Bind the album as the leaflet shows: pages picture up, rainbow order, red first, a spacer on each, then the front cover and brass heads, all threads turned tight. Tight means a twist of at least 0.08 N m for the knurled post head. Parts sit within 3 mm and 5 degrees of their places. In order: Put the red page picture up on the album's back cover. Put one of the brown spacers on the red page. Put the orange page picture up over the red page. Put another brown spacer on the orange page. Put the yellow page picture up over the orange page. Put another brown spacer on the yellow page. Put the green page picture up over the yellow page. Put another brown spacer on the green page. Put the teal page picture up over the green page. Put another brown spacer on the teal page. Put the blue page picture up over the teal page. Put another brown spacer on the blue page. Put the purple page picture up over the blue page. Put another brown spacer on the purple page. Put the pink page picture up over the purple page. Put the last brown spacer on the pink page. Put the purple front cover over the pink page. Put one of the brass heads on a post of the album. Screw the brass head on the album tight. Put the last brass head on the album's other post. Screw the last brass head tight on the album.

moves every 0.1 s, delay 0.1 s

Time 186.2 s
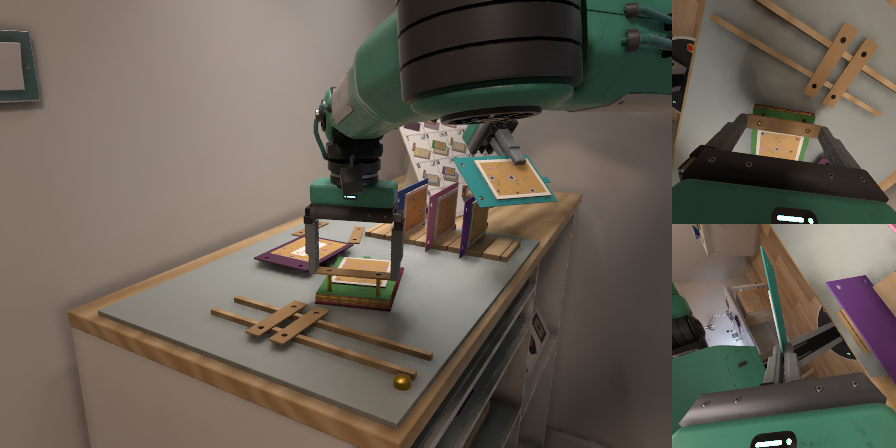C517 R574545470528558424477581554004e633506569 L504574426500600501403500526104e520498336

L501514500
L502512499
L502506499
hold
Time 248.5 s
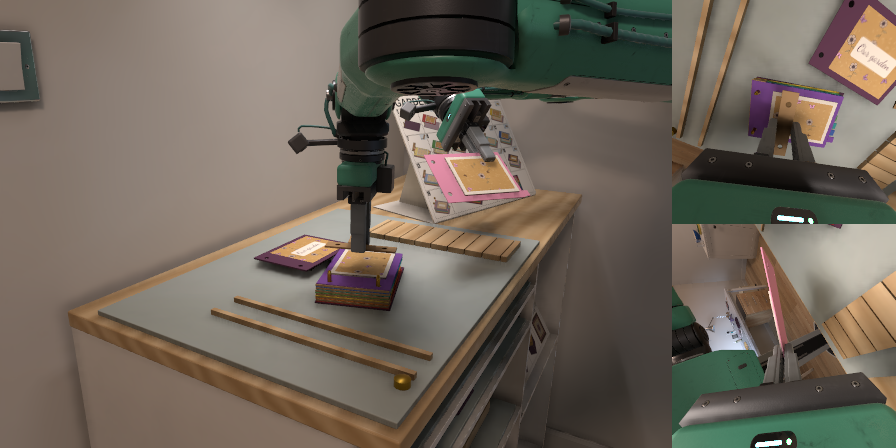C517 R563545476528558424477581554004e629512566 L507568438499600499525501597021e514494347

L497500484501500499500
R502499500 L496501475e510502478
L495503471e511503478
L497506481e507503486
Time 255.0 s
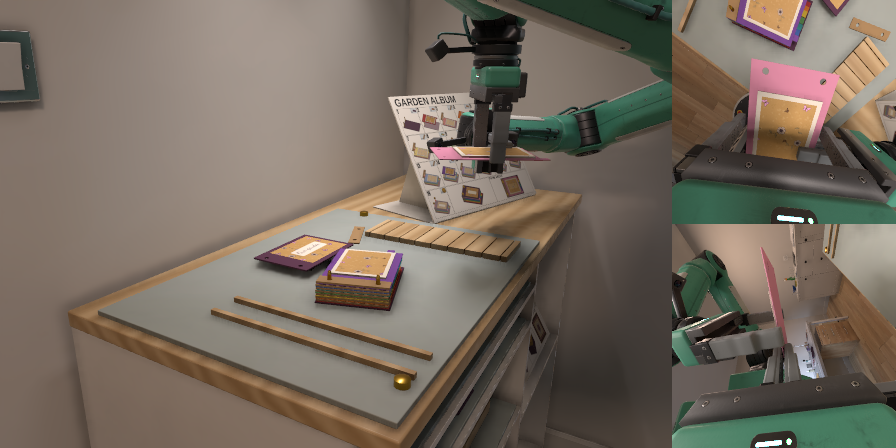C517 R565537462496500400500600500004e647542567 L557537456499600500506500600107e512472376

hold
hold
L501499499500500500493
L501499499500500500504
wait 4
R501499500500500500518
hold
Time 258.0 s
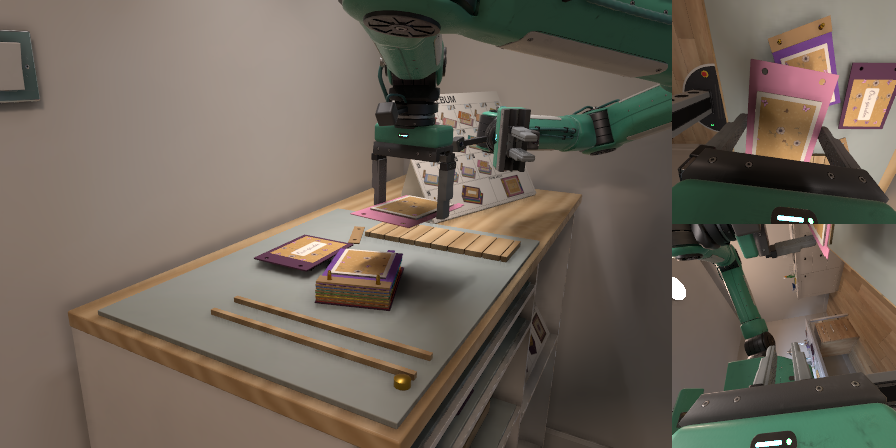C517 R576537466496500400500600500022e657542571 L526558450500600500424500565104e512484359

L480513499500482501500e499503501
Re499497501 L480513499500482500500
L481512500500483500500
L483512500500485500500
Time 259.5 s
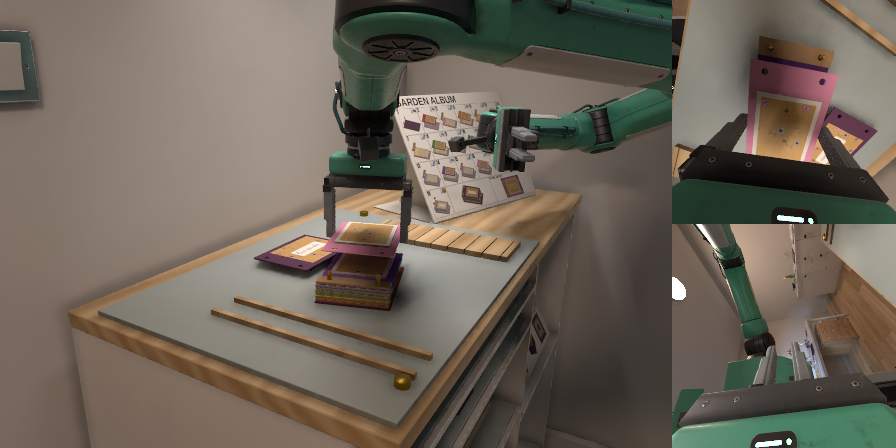C517 R576537466496500400500600500022e657541571 L511568450500600500403500525104e511488360

L498504482
L498507481500501500500
L498510486
L499511494
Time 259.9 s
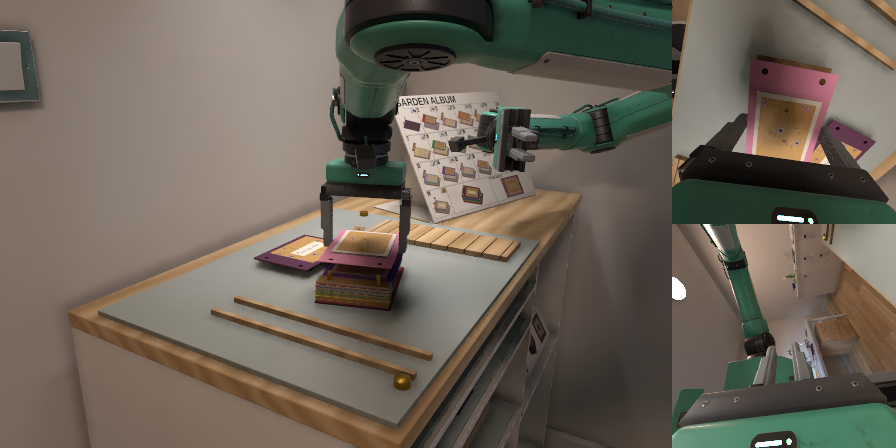C517 R576536465496500400500600500022e657541571 L509571444500600500404500526104e512490355

L500510499
L501509500
L502509499
L502505499
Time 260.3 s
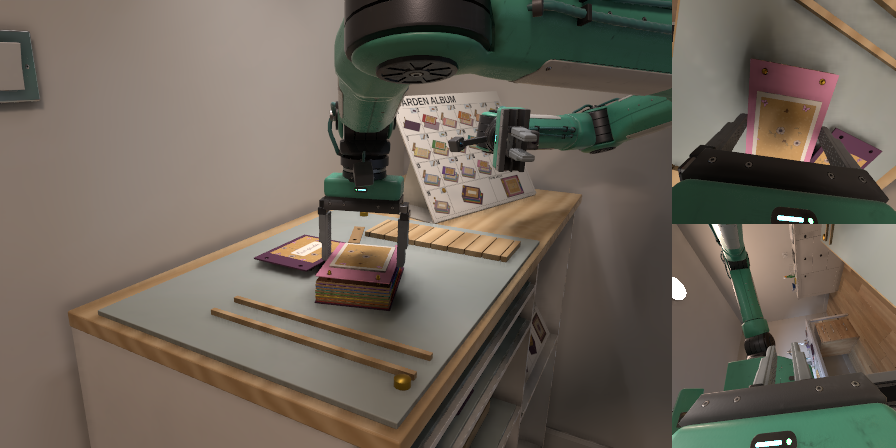C517 R576537466496500400500600500022e657541571 L509576443500600500404500526104e512492354

L501501500
L501499500500500500500
hold
L501499500500500500510
hold
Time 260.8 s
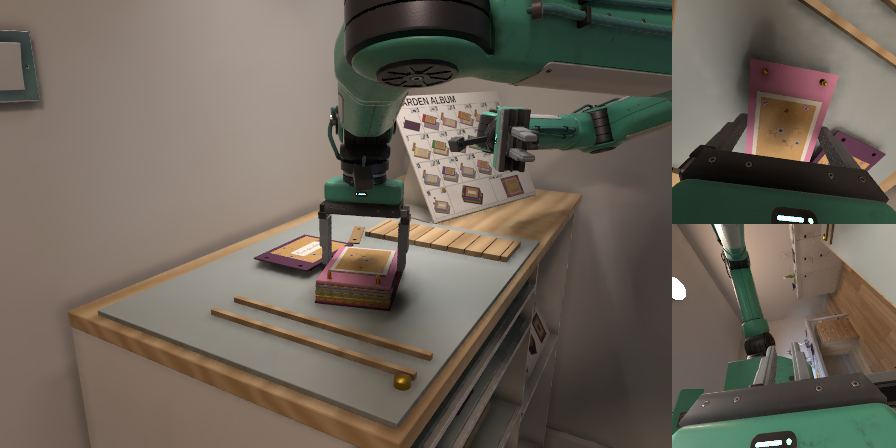C517 R576537466496500400500600500022e657541571 L509577443500600500404500526104e512493354

hold
L501499500
L501498500
L501490501e500494501
L501482503500502500500e500491503
L502483512500508500500e497492512
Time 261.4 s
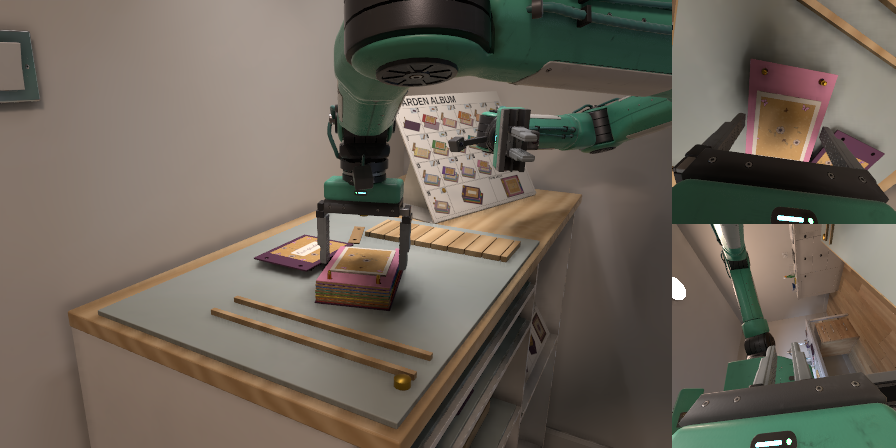C517 R576537466496500400500600500022e657541571 L509575443500600500404500526110e512492354

L501487522500515500500
L501491527500518500500
L501492529500519500500
L501492528500519500500
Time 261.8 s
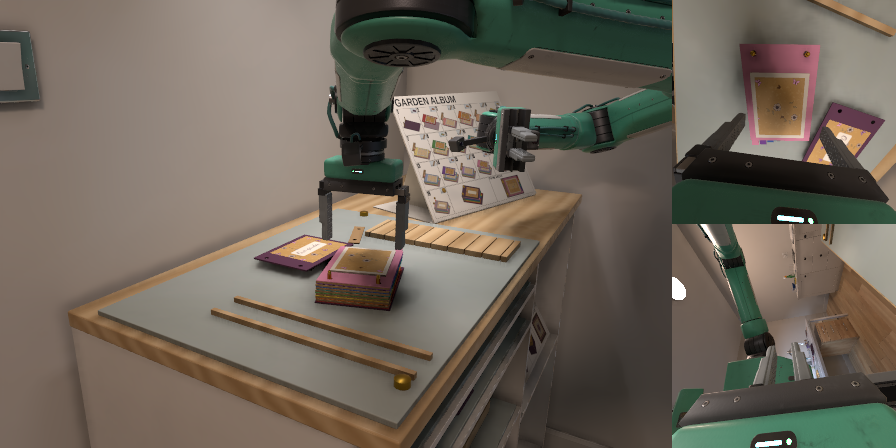C517 R576537466496500400500600500022e657541571 L509570451501600500410500544110e510489361

L501493528500519500500
L501496528500519501500e496497530
L501498528500519501500e497497530
L501498528501518500500e498499529
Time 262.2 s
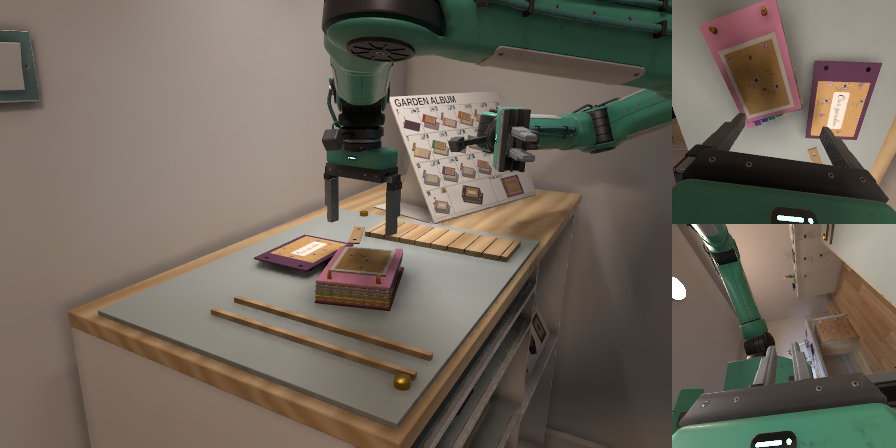C517 R576537466496500400500600500022e657541571 L509567464500600500427500568110e508488374

L501499528501518500500e498503529
L501501527500519500500e498506529
L501502527500519500500e499506529
L501502528500518500500e501503531
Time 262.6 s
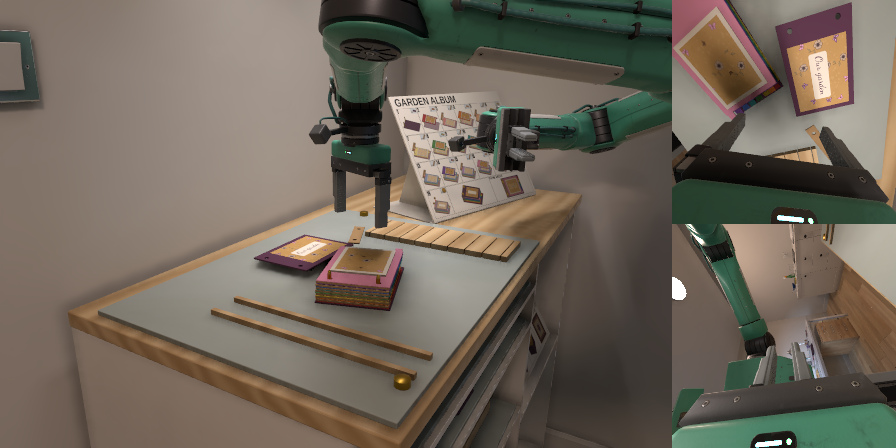C517 R576536466496500400500600500022e657541571 L509568476501600500450501586110e508488386

L501503528501518500500
L500504528501519501500
L500506526500519501500
L501508526500519500500
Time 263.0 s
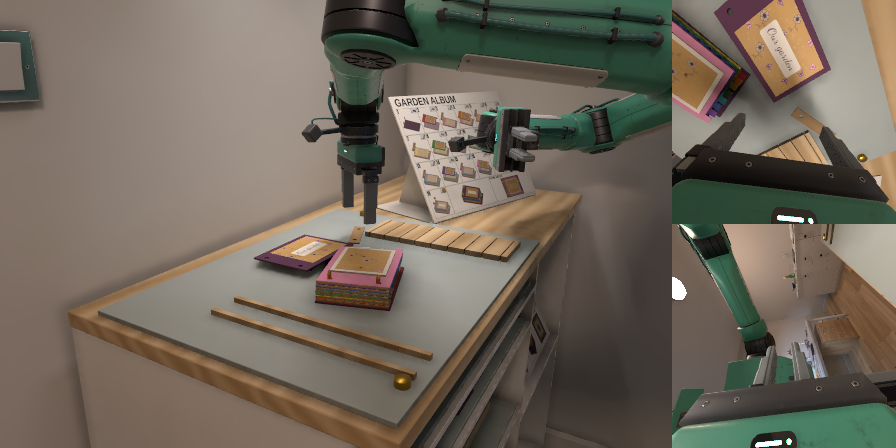C517 R576537466496500400500600500022e657541571 L509569489500600500476500597110e508490398

L501509526501518500500
L501509524501517500500
L501507521501516500500
L501505515500511501500e505504520
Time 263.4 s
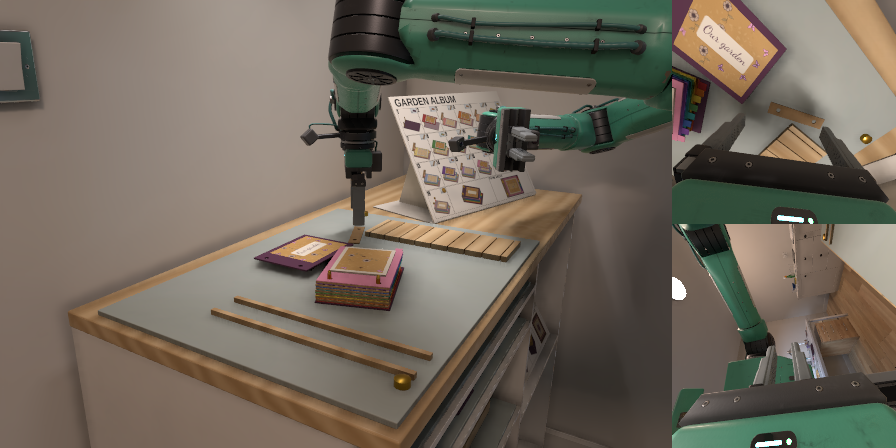C517 R576537466496500400500600500022e657541571 L509574500501600500504500600110e510495410

L501503508500506501500
L500500504
L500499501501501500500
hold
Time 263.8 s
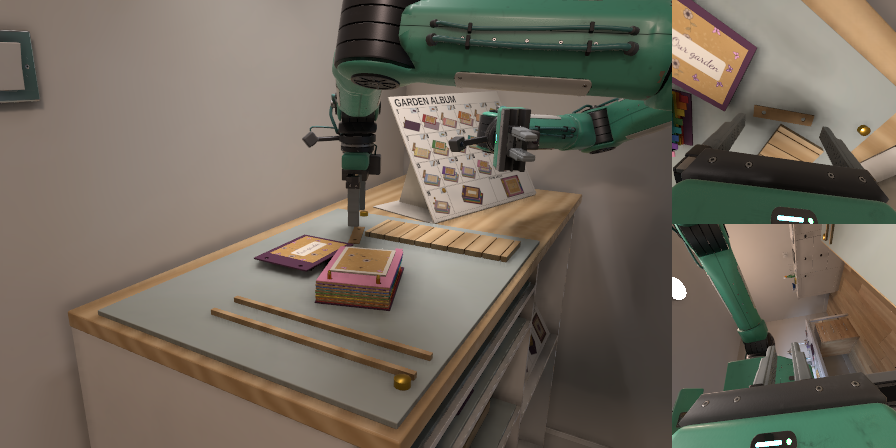C517 R576537466496500400500600500022e657541571 L509575505500600499516501599110e512496415

L501499499
hold
hold
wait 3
R500499498 L500499499
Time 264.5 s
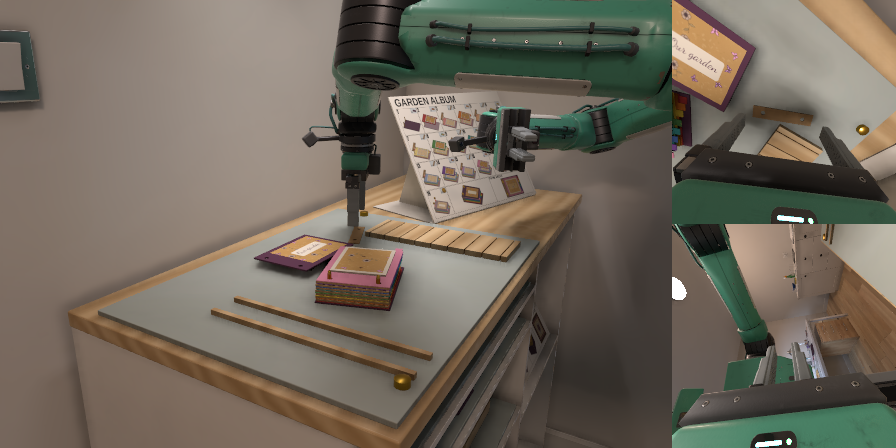C517 R576537466496500400500600500022e657541571 L509575505500600500516500599110e512496415

hold
hold
hold
L501506498
L501512497
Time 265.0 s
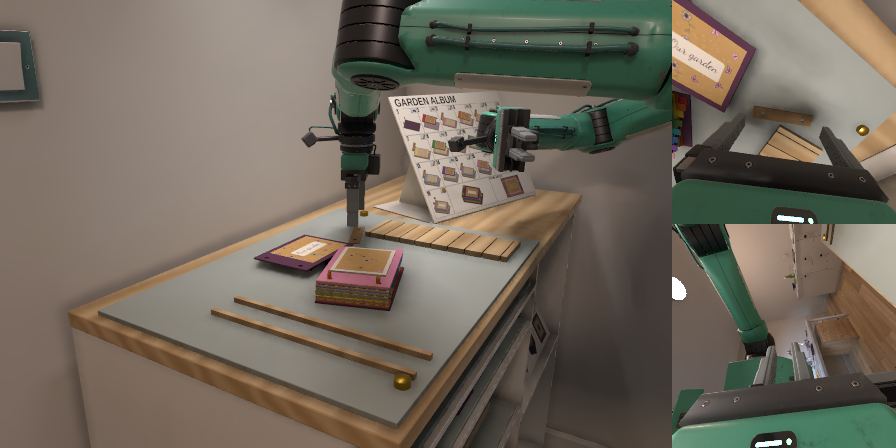C517 R576536465496500400500600500022e657541571 L509575505500600500516500599110e512496415

L501517498500501501500
L501518499
L502514499
L501508499
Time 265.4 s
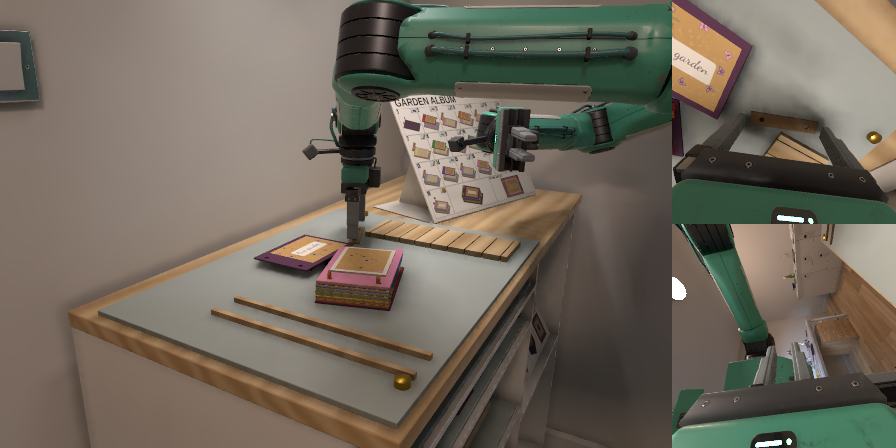C517 R576536465496500400500600500022e657541571 L509582505500600500517500599110e511500415

L501503499
hold
L501500499
hold
hold
